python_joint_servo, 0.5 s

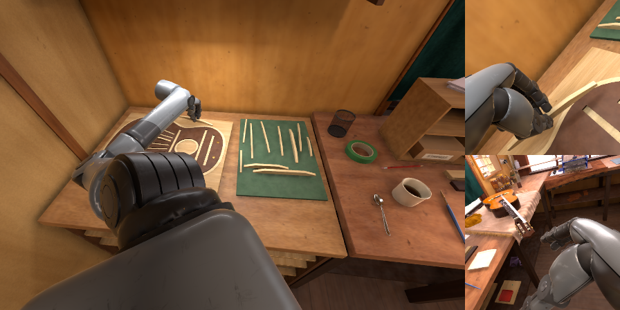R joints -40 60 64 118 -84 63 -129, 416 -426 1244, 47 60 -65, 77 -64 -3, 96, tips 17 -13 122, 29 106 123, 6 107 125, -18 107 121. L joints -35 47 43 92 53 -54 4, 260 774 942, 2 7 -100, -77 -63 -6, 2, tips 17 -38 124, 24 -57 124, 6 -56 125, -13 -42 57. Torso joints 724. Base. Head 62 48. Camera 86 70 1476, 31 59 -75, 89 -46 0
right.servo_j([-0.699, 1.053, 1.114, 2.066, -1.474, 1.094, -2.252])
right.gripper.move(0.096)
right.move_thumb(0.017, -0.013, 0.122)
right.move_index(0.029, 0.106, 0.123)
right.move_middle(0.006, 0.107, 0.125)
right.move_ring(-0.018, 0.107, 0.121)
left.servo_j([-0.610, 0.827, 0.755, 1.605, 0.927, -0.937, 0.076])
left.gripper.move(0.002)
left.move_thumb(0.017, -0.038, 0.124)
left.move_index(0.024, -0.057, 0.124)
left.move_middle(0.006, -0.056, 0.125)
left.move_ring(-0.013, -0.042, 0.057)
torso.move(0.724)
base.move(0.000, 0.000, 0.000)
head.move(1.091, 0.843)

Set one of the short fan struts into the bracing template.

right.servo_j([-0.699, 1.054, 1.114, 2.066, -1.475, 1.094, -2.251])
left.servo_j([-0.695, 0.875, 0.956, 1.286, 1.317, -0.958, -0.471])
left.gripper.move(0.000)
left.move_thumb(0.018, -0.051, 0.119)
left.move_index(0.023, -0.050, 0.122)
left.move_middle(0.006, -0.050, 0.122)
left.move_ring(-0.013, -0.041, 0.058)
